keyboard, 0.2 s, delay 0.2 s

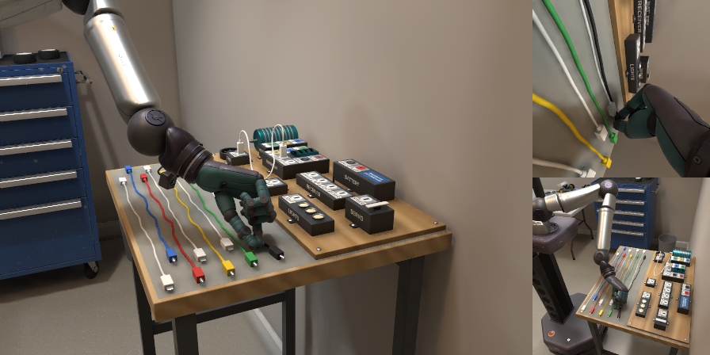R -23 352 692, 31 68 -66, 90 0 43, 0, tips 15 41 125, 16 52 126, 6 44 74, -10 40 66, -21 39 60. Base. Camera 1190, -1 34 94, 100 2 0

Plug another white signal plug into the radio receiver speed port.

> thumb -1 -21 4 index -3 22 5 middle 0 0 2 ring 0 0 2 little 0 0 2
